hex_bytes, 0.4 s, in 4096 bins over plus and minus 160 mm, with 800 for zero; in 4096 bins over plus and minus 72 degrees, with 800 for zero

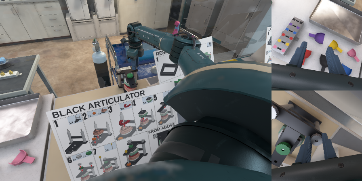R -3 428 660, 1 100 0, 44 0 90, 24. L -641 279 -38, -39 71 59, 83 0 56, 43. Base. Head -49 43. Camera 1419, 0 69 73, 100 0 0

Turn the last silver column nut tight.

8077F68057FF803CDCD4C8008008008008008009B5800800800800800
